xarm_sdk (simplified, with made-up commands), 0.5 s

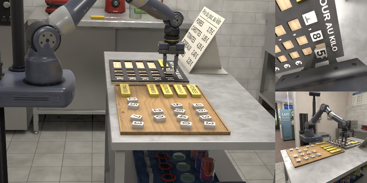R 589 209 56, 1 0 -100, 100 -1 1, 35. Base. Camera 267 -1739 594, 9 95 -31, 100 -8 4
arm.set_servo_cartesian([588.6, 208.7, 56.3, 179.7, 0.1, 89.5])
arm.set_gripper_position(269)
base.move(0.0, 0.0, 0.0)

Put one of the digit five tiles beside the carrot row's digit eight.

arm.set_servo_cartesian([589.5, 212.4, 46.7, 180.0, -0.4, 90.3])
arm.set_gripper_position(199)
base.move(0.1, 0.0, 0.0)
